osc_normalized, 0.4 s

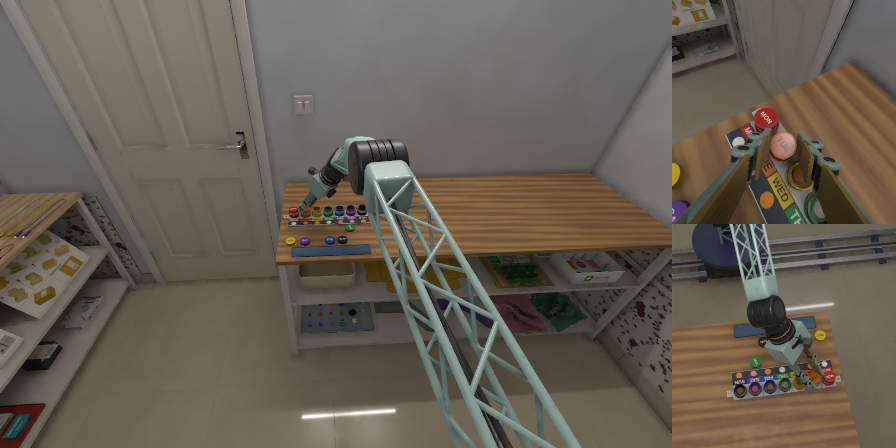R 1217 270 65, 36 44 -82, 77 -64 0, 42. Camera 65 204 870, 78 -5 -62, -6 -100 0

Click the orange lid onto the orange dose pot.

[0.003, -0.003, 0.001, -0.041, 0.047, 0.017, 0.36]
